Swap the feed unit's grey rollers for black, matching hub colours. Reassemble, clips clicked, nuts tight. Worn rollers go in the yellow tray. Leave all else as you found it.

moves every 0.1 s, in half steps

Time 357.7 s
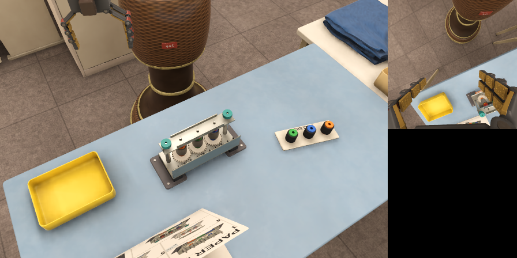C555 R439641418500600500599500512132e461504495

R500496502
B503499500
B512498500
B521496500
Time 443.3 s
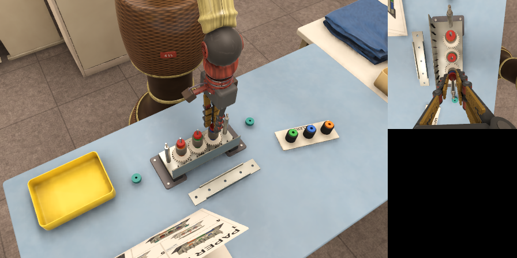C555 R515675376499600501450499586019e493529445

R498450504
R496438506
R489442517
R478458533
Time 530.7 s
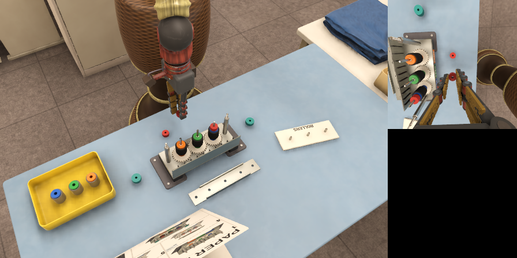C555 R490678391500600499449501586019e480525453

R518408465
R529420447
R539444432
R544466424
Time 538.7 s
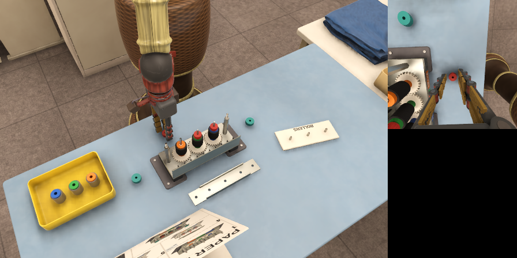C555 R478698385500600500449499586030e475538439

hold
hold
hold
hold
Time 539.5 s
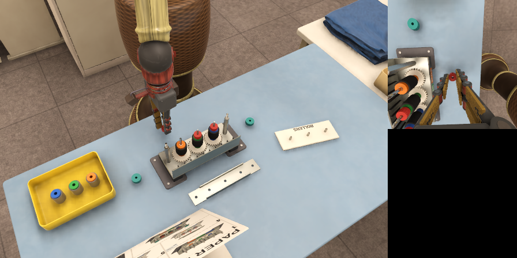C555 R478688385500600499449501586019e475533444

R502400494502500498500
R509400484
R520408465
R531422447
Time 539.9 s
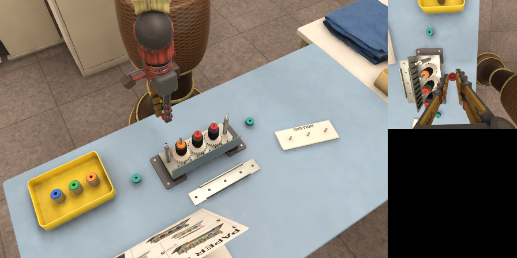C555 R481669380500600500449500586019e475523452

R539442432
R544464426
R539486432
R531502445
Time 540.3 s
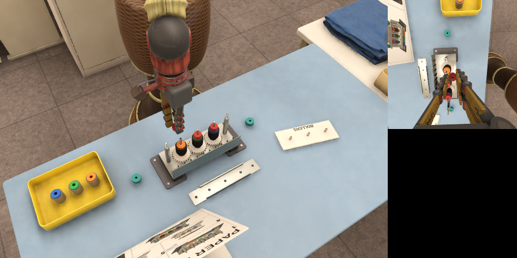C555 R490663365500600501449499586019e479525447

R518514469
R507520488
R500514500
hold
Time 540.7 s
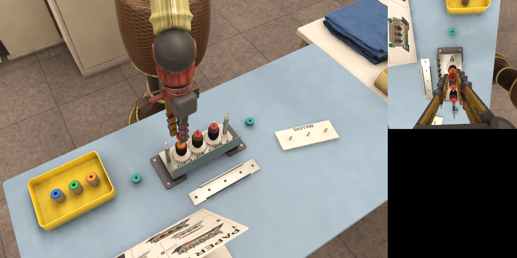C555 R492667362500600500449500586019e480529443

hold
R498500502
R496504500
R496504500
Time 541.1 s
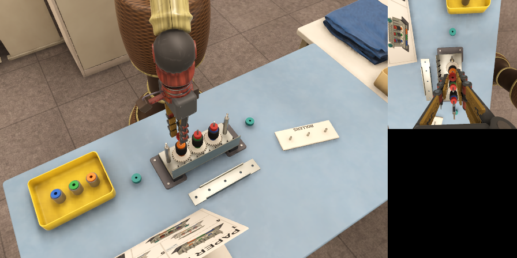C555 R491667362500600500449500586019e480530442

R498502502
R498502504
R498504504
R498502502
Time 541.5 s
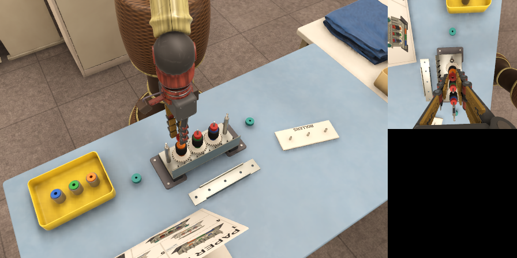C555 R491669362500600500449500586019e480530442

hold
hold
hold
R498510502
R498522502
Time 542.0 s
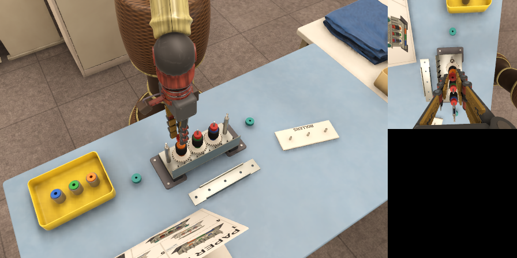C555 R491669362500600500449500586019e480531441

R498530502
R498528502
R498522502
R498518502
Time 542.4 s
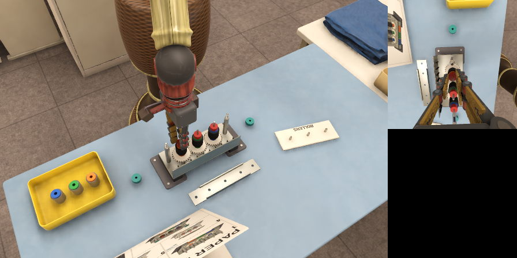C555 R491676362500600501449500586019e481534439

R498516502
R498520502
R498522502500500500500
hold
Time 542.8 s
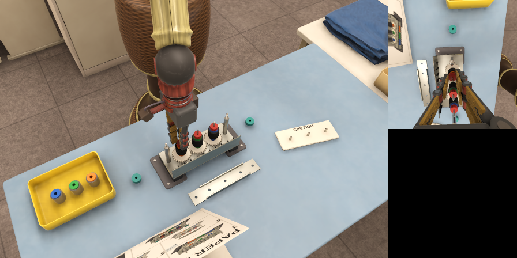C555 R491676362500600500449500586019e481535438

hold
hold
R498510502
R498502502
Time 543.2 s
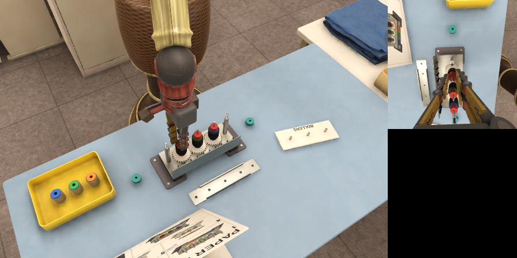C555 R491676362500600500449500586019e481535438

R498496502
R498492502
R498490502
hold
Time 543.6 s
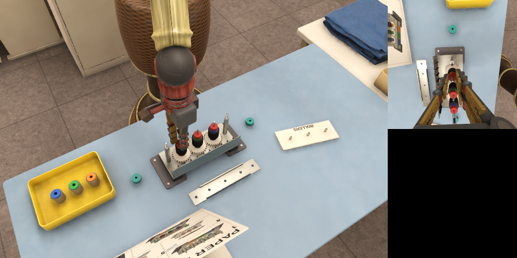C555 R491676362500600500449500586019e481534439

hold
R498492502
R498494502500500500516
hold
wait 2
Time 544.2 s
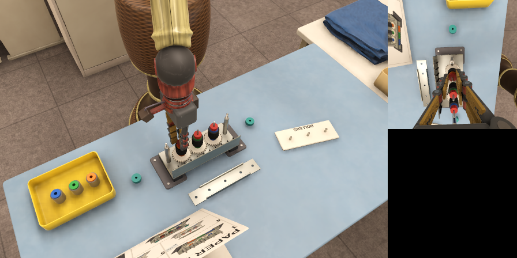C555 R491676362500600500449500586022e481534439

hold
hold
R498496502
R498480502
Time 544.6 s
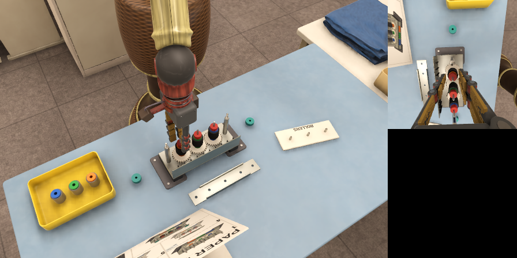C555 R491676362500600500449500586035e481534439

R500460502500500500519
R502440500
R510436497
R533454484
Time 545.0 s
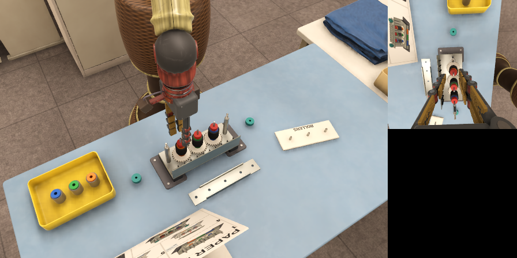C555 R492666362500600500449500586037e481529443

R558478467
R578496454
R587506450
R584520452
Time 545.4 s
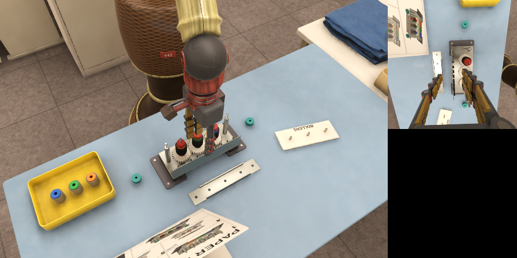C555 R507664353499600501449499586054e488534437

R578538458
R562564467
R543582478
R521586489
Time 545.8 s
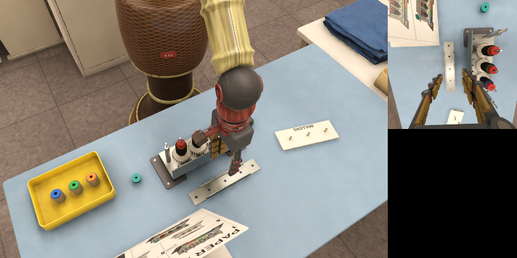C555 R521677345499600501449498586054e496547429

R506576494
R498554500
R498534504
R498514502
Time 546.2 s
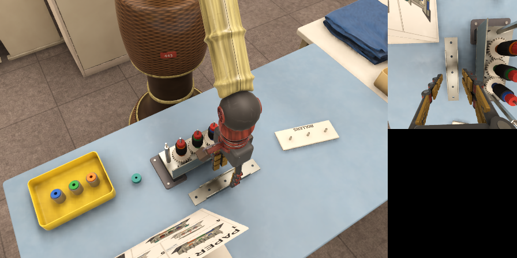C555 R523689344500600501449499586054e498555425

R498506502
R498500502
hold
hold
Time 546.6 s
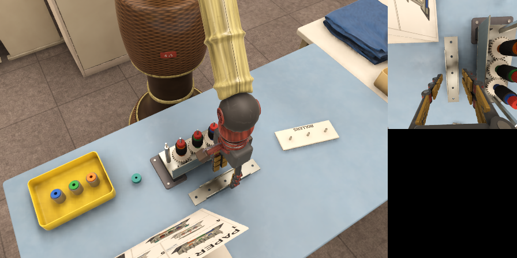C555 R523691345500600500449500586054e498556425

hold
R498512502
R498526502
R498534504
R500524502498500500478
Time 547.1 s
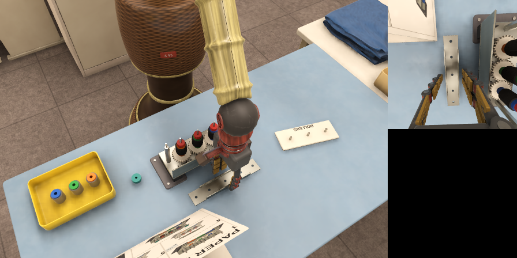C555 R523695345500600501449499586054e498559423

R498514504
R498504502
hold
hold
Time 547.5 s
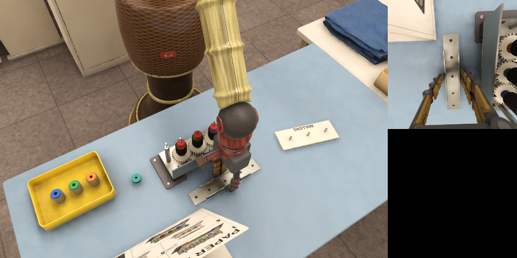C555 R523698345500600500449500586048e499561423

hold
hold
hold
hold
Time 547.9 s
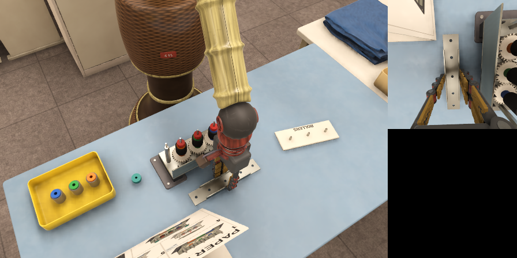C555 R523698345500600500449500586039e499561423

R498474502500500500490
R498450502
R498416502
R496394506
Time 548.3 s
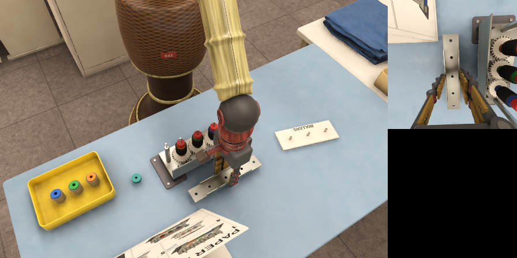C555 R523690345500600500449500586039e498555425

R492382510
R483386519
R468402540
R453416558
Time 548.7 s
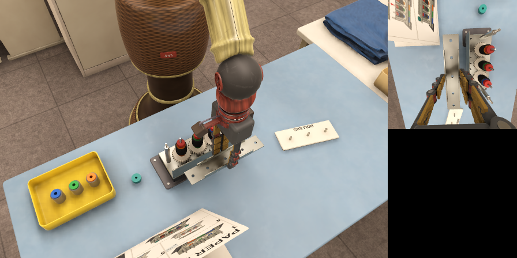C555 R520668349500600499449501586039e494539434

R438444575
R432466581
R438490577
R449500562
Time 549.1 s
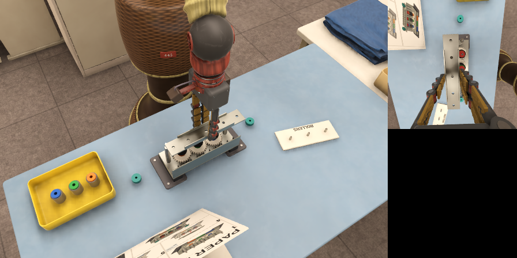C555 R507660364500600499449501586039e487526446

R468514538
R483520517
R494514506
R498502502
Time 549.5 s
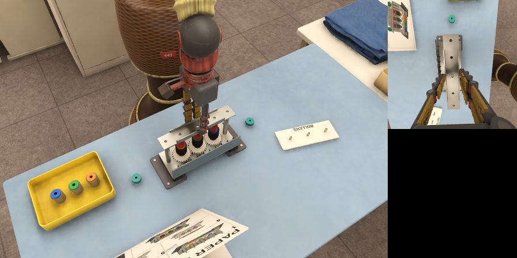C555 R503665369500600500449500586039e485526447

hold
hold
hold
hold
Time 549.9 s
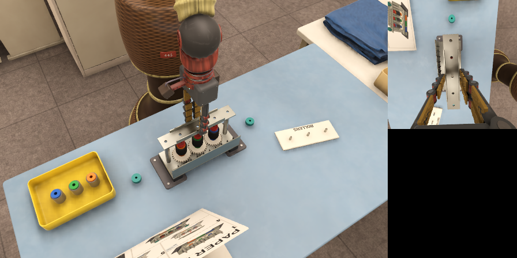C555 R503664369500600500449500586039e485526448

R498498502
R498502502
R498502502
R498500502
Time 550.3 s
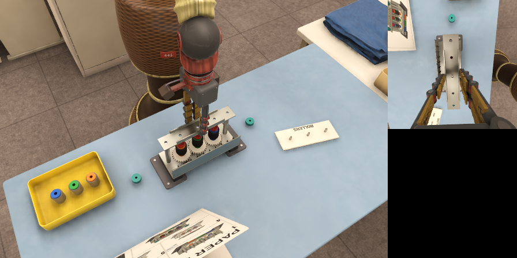C555 R503666369500600500449500586039e485526447

R498500502
R498502502
R498502502
R498502502
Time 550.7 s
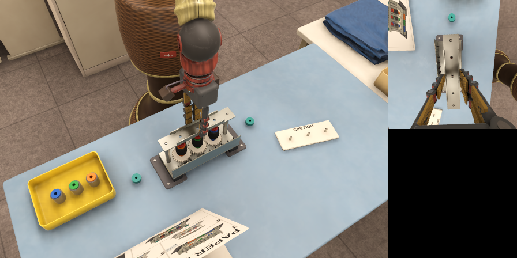C555 R503667369500600500449500586039e486527447

hold
hold
hold
R498500502
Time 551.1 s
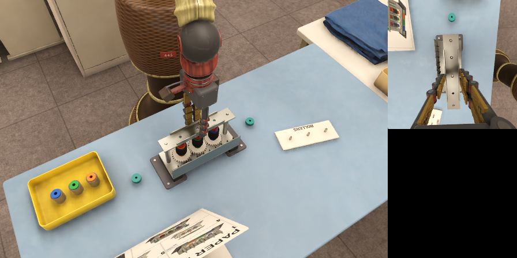C555 R503667369500600500449500586039e486527446

R498506502
R498510502
R498508502
R498506502
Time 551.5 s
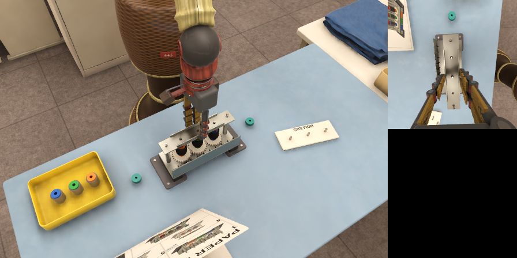C555 R503670369500600500449500586039e486529445

R498504502
hold
hold
R498500502500500500515
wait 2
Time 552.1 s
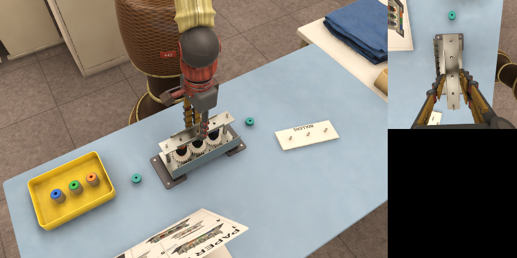C555 R503671369500600500449500586039e486529445

hold
hold
hold
hold
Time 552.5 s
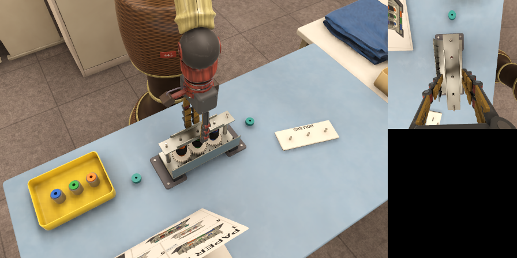C555 R503671369500600500449500586055e486529444

hold
R498486504
R498468502
R502450504500498500485
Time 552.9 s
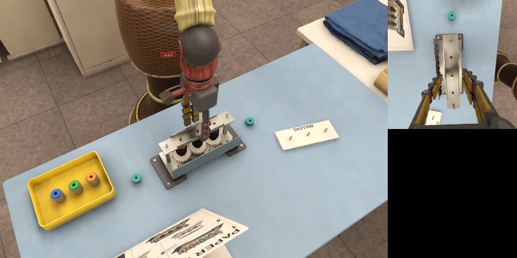C555 R503669369500600500449500586054e486528446

R511442511500494500500
R531454524500488500500
R556474537500484500500
R578492550502482500500
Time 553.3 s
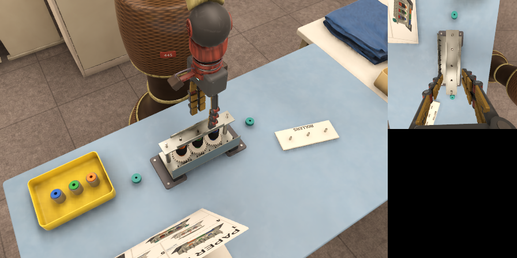C555 R509660374499600500443500582049e488523452

R589496555500482498500
R589500559500480498500
R589502559500480498500
R585514556502478498500
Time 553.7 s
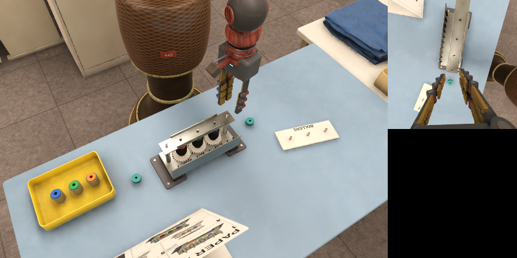C555 R528661385499600499432500573039e496521458

R579536554502476498500
R566560545502474498500
R550580533500474498500
R529588519500478498500
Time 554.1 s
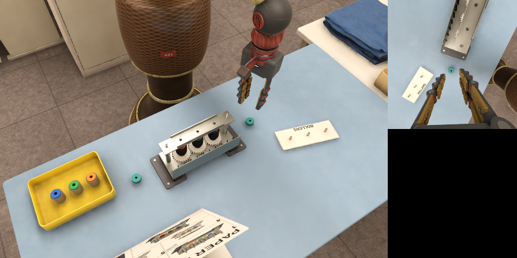C555 R543672394499600500420499560039e506527457

R511588511500482498500
R502568504500486498500
R498546502498492498500
R496524502498496498500
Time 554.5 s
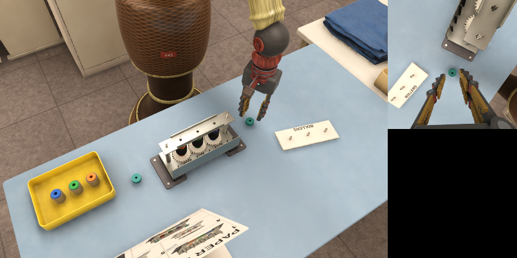C555 R545688395499600501414499552039e510535451

R498510502
R498502502
hold
hold
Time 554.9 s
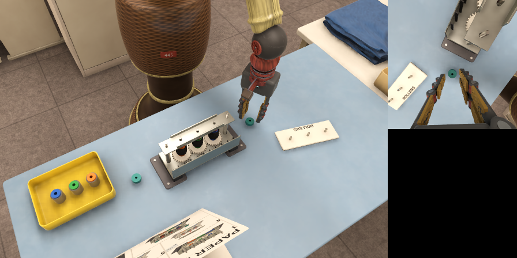C555 R545689395500600500414500551039e511536450

hold
R498510502
R500522502
R500528502
R500520502500500500480
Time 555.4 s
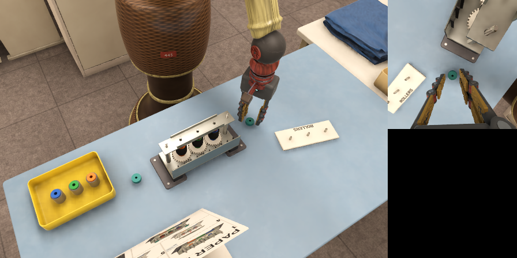C555 R545694395500600500414500551039e512539448

R498512502
hold
hold
R498496502
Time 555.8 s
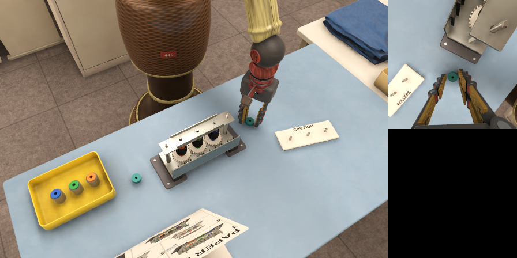C555 R545696395500600500414500551031e512540448

hold
R498498502
hold
R498498502500500500492
hold
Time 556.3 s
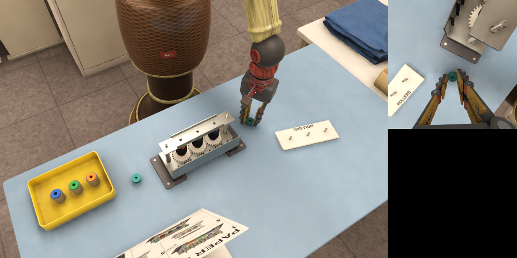C555 R545696395500600500414500551024e512540448

hold
R498480502
R498458502500498500500
R498426502500492500500
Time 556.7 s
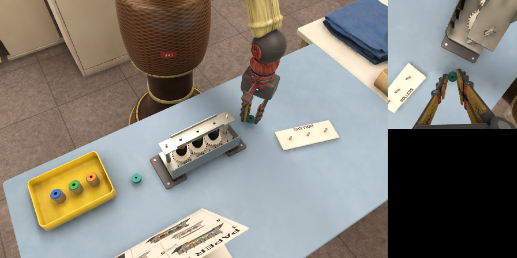C555 R545690395500600500413500550024e511538449

R496406502500486500504
R494394498500478500500
R486394493500474500500
R469402482502468500500
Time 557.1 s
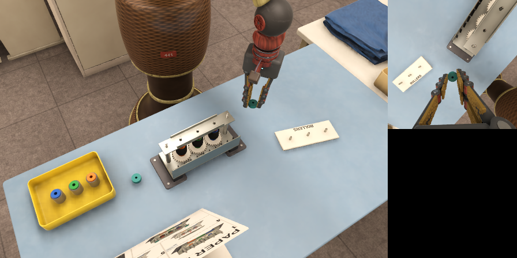C555 R543670395500600499407501536024e506526457

R451414470502466502500
R434436459502466502500
R424456452500468500500
R428482456500474500500
